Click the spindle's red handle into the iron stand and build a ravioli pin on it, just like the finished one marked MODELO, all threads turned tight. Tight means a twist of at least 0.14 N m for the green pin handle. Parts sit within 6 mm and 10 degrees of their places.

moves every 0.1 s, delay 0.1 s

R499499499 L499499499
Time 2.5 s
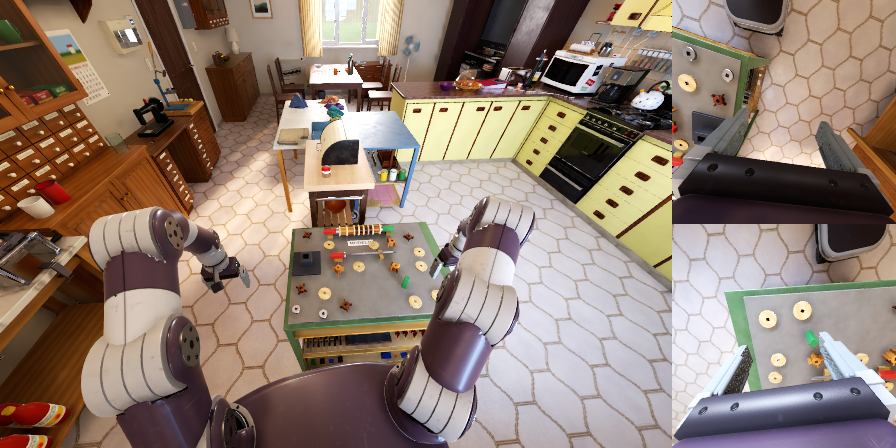C546 R602683362499600499402499480094e576576320 L414675345500600501402500480094e429566301

B504498498
B515492491
B530485483
L502501504 B541479477
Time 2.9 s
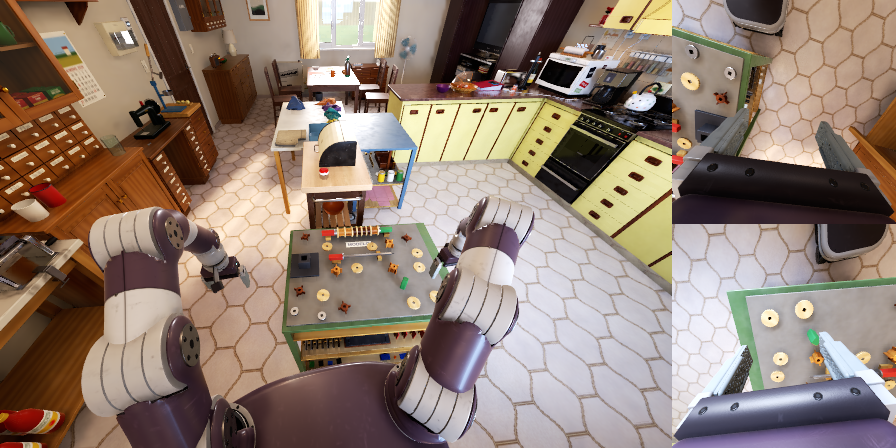C545 R602682364500600500402500480094e577577324 L414675347500600501402501480094e430566304

B548475473
B548475473
B542478476
B531484482
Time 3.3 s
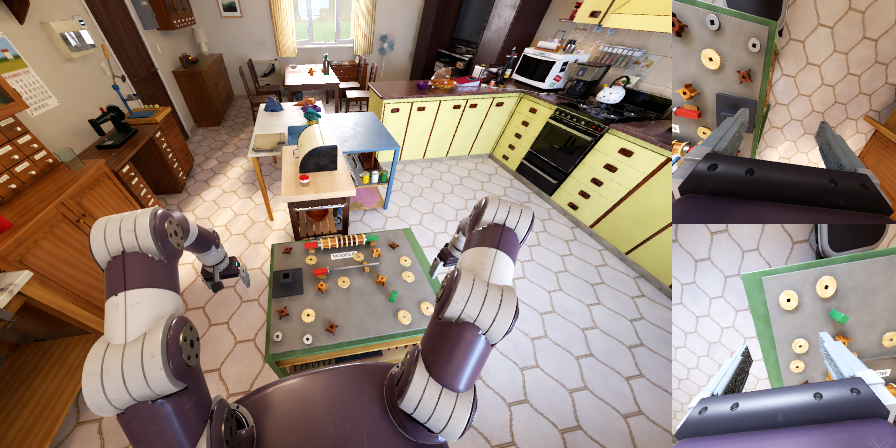C546 R601684361499600499402499480094e576576318 L413676344500600500402500480094e428566298

B517491490
hold
hold
hold
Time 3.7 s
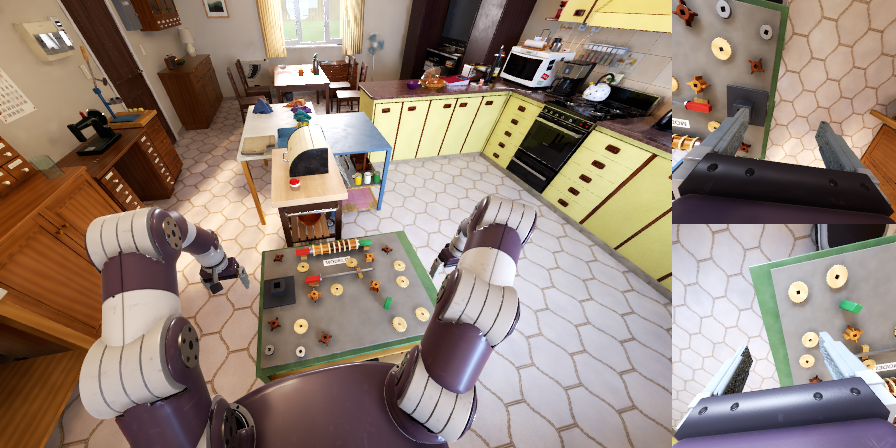C546 R601683361499600499402499480094e576576320 L413675344500600501402500480094e428566300

hold
hold
hold
hold
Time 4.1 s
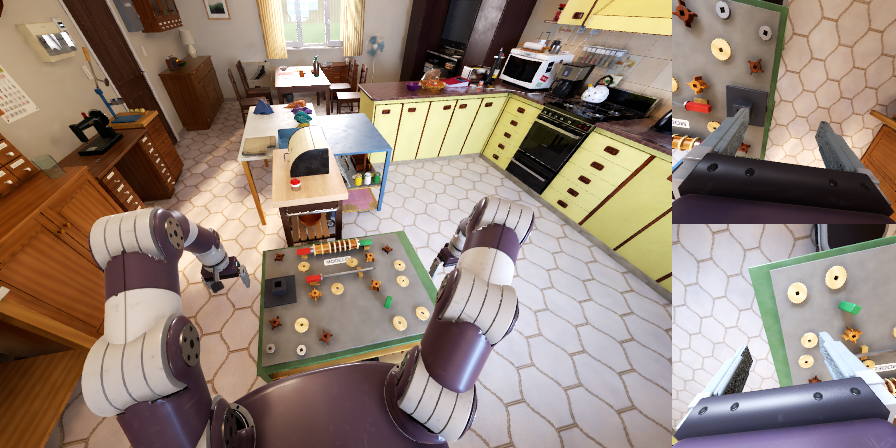C546 R601684362499600499402499480094e576577320 L413676345500600500402500480094e428566300

hold
hold
hold
hold
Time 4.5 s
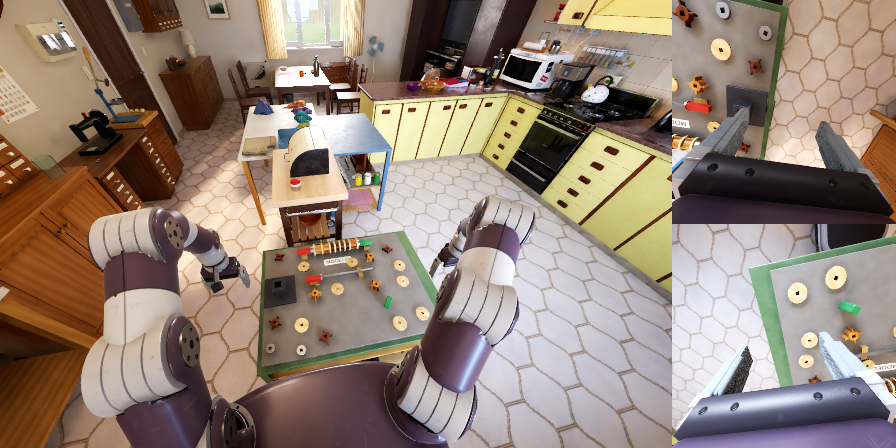C546 R602683362499600499402499480094e576576321 L414675345500600500402500480094e429566301

L496500500501502501500
L488502499503507503500
L478504499506514506500
Re500500500 L468505499508520510500e492503491
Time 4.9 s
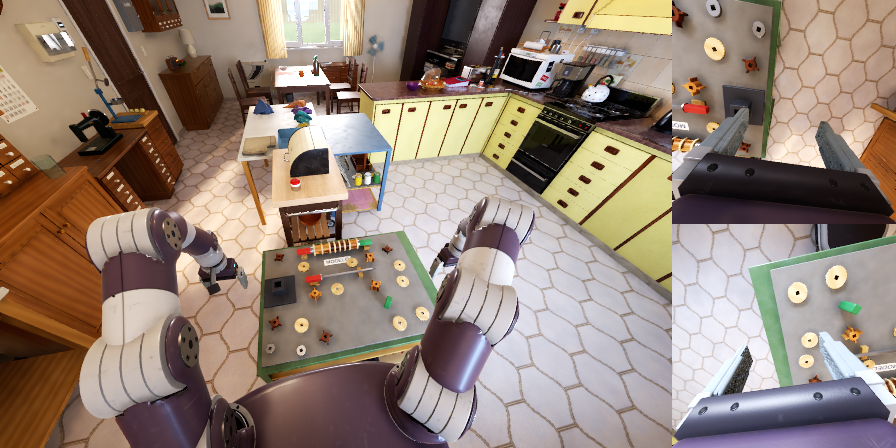C546 R602683362499600499402499480094e576576320 L409677345496600505401496490094e427566300

L460505499510528514500
L457505499512535517500
L459503499512541520500
L464502499513547524500
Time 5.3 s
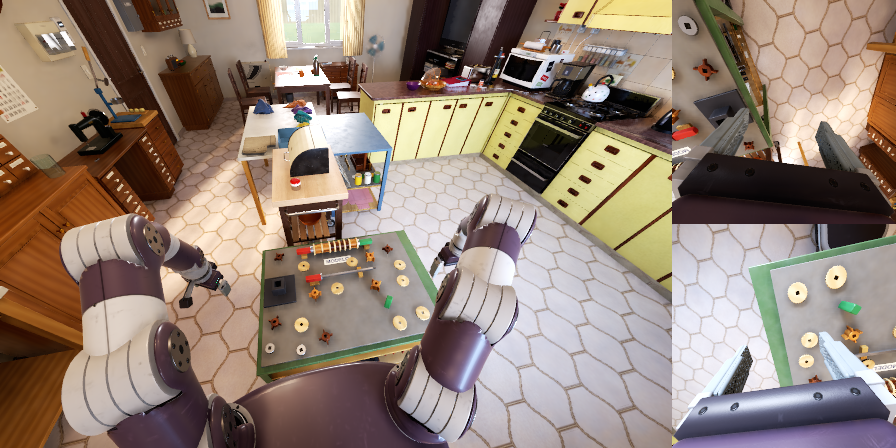C546 R602682362499600499402499480094e576575321 L392678345480594527411471535094e422566295

L475500506513555528500
L493498519514566532500e493522481
L516497531515574534500e485518499
L537497533518577534500e484520506
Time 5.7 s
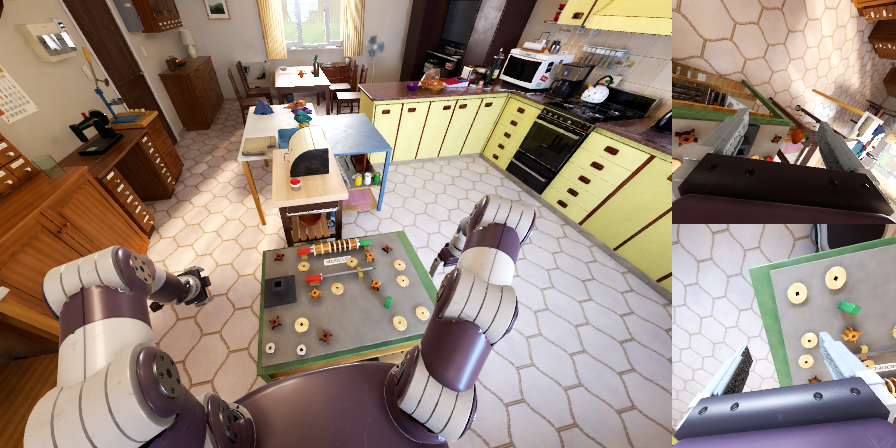C546 R602684363499600499402499480094e576577322 L388679354485576563490435575094e417576289

L557499522521576531500e485522505
L569496504525573526500e484522505
Re500499500 L566492486526568522500e485518501
L540489474523558525500
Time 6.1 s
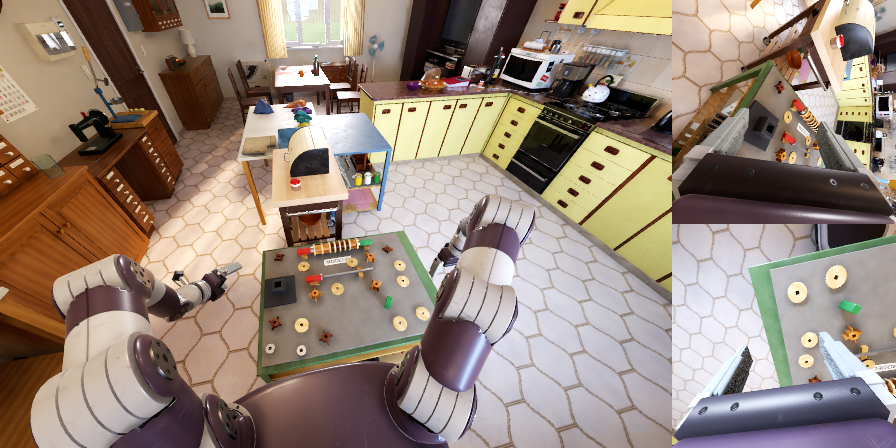C546 R602683362499600499402499480094e577576321 L414677356535555576574434515094e412583289

L504488470519547531500
L477489472514537534500
L467491475510530533500
L468494478507525528500
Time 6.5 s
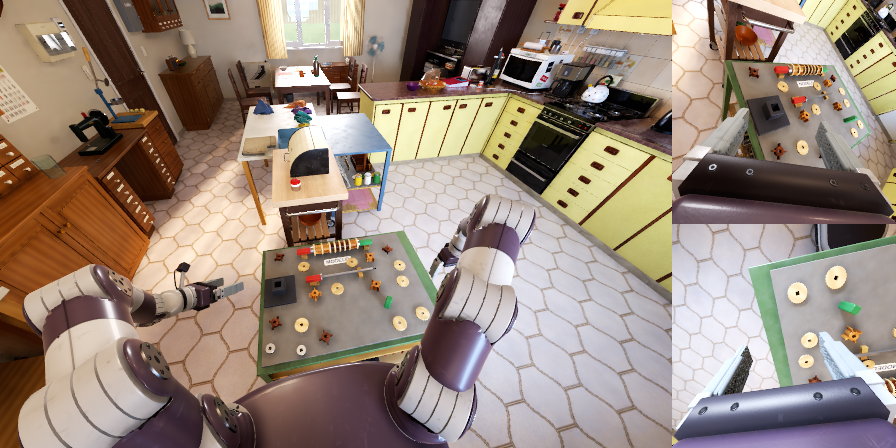C546 R602683362499600499402499480094e577576321 L409673345548561563587477456094e408580283

L473495482505519523500
L481497486503513516500
L489497492501507509500
L496499497
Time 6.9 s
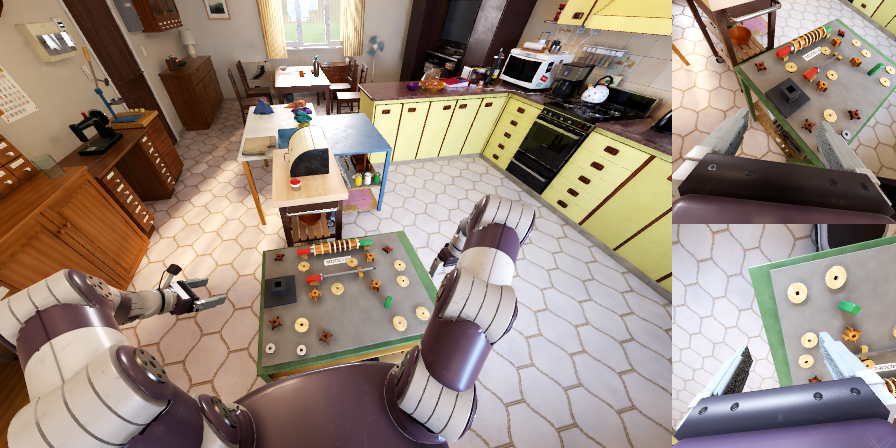C546 R602683362499600499402499480094e577576321 L401672340545569557579500438094e407577280

hold
hold
hold
L500499498
hold
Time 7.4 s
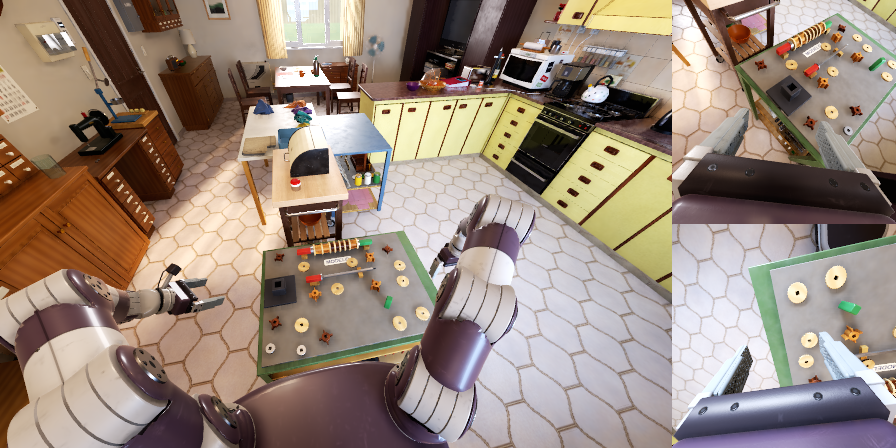C546 R602683362499600499402499480094e577576321 L401672340545569557578500438094e407577280

L500498498
L500498497
hold
hold
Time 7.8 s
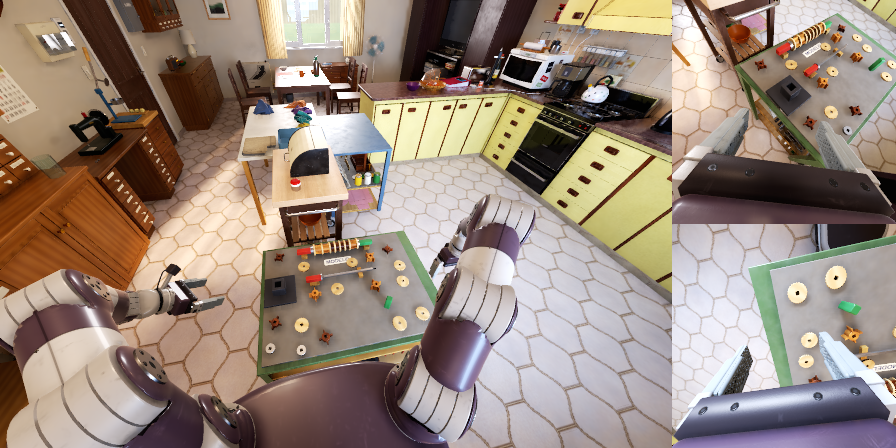C546 R602683362499600499402499480094e577576321 L401672339545569557578500438094e407577279

hold
R499500500
R498502505501498497500
R495505515502495494500
R488508527504492490500
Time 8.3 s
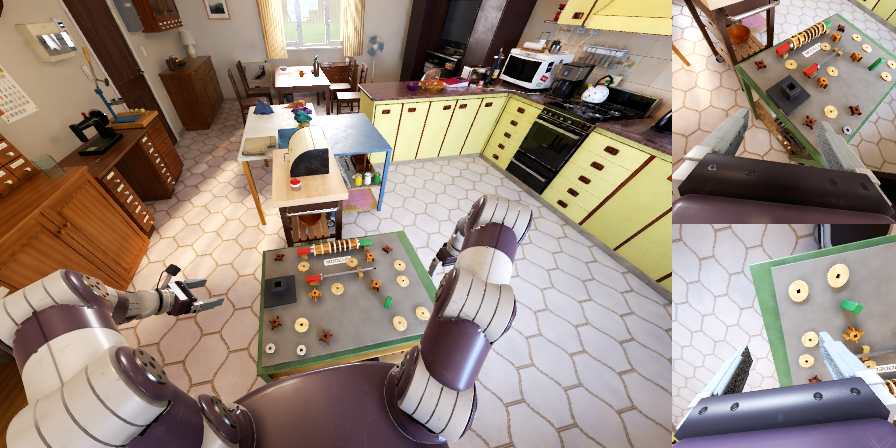C546 R601685366504600501403504477094e575577323 L401672339545569557578500438094e407577279

R479510539507488487500
R466512552511483486500
R447512564516479487500
R420512571520474490500 L499499499
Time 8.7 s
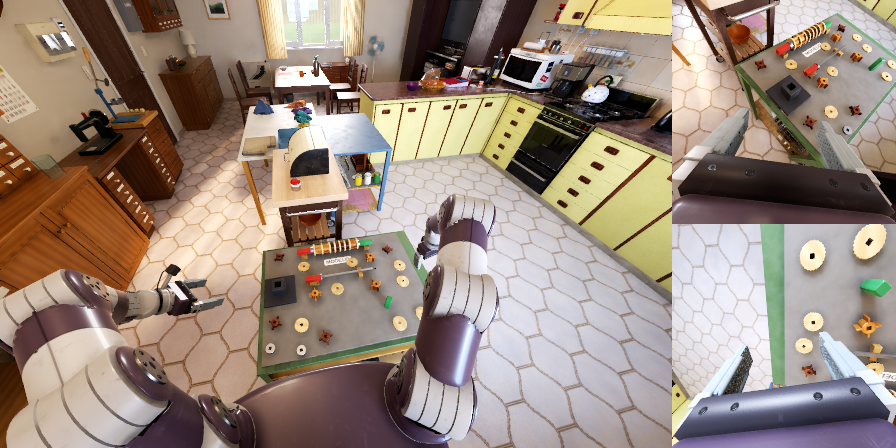C546 R587690387521596518413526458094e561583331 L401672339544569557578500438094e407577279

R389512571523468496500
R357512560524463504500
R345508543522461512500
R363499528519462517500e459521505
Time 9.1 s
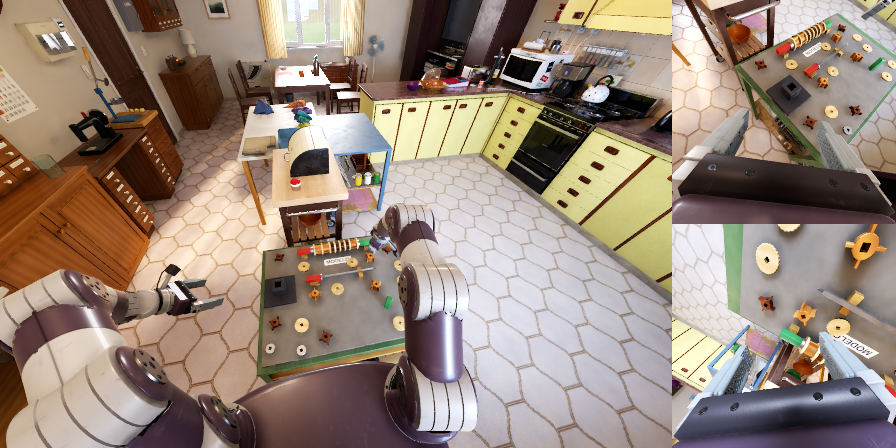C546 R533695412500585553440543432094e537594335 L401672339545569557578500438094e408577279

R394491519515464520500
R422488508509466520500
R445490497503468518500
R460496483497469514500
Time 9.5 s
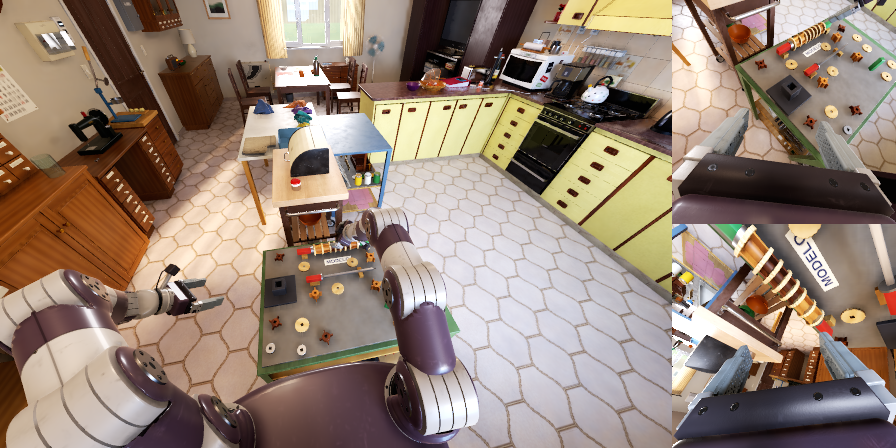C546 R497691417453571553466541415094e531599340 L401671339545569557578500438094e408577279

R475502472491471509500
R489508465487474503500
R502513462484477499500
R513514463484481496500
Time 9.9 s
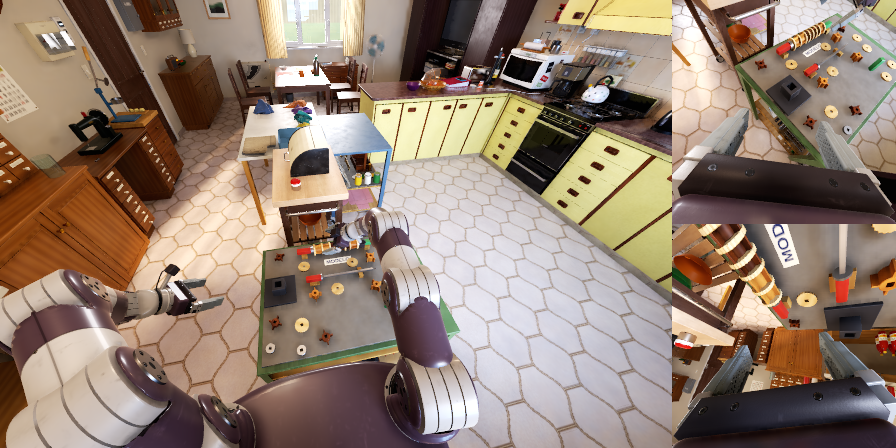C546 R490694405434573519499524403094e534605343 L401671339545569557578500438094e408577279

R519514467485485493500
R521511472487489492500
R520509478489492492500
R516506485492495494500
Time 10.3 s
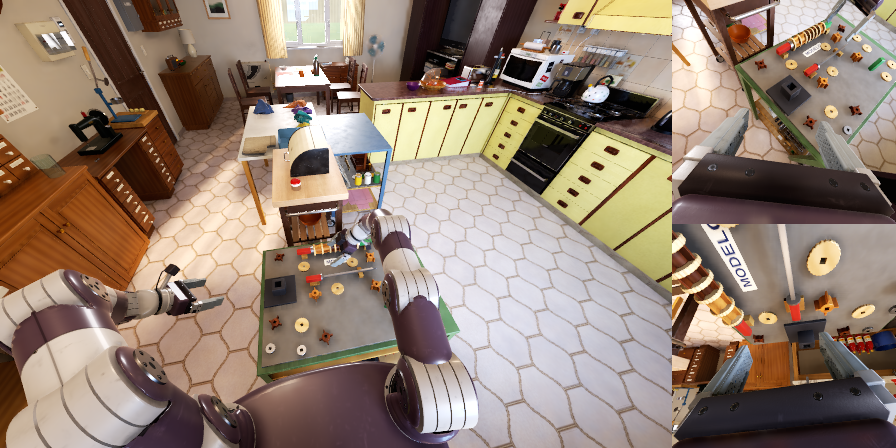C546 R497699393441581494517505402094e536608344 L401671339545569557578500438094e407577279

R509503491495497497500
hold
hold
hold
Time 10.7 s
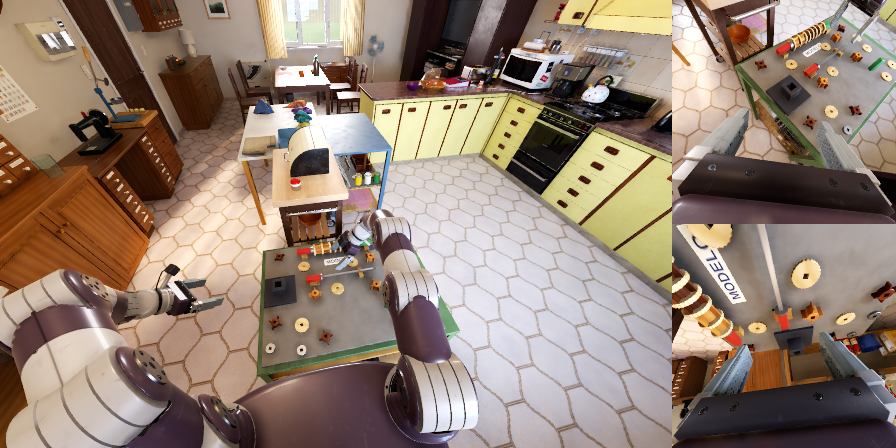C546 R500700391444582488520500402094e537610344 L401671339545569557578500438094e407577279

hold
hold
R502499498
hold
R501498498
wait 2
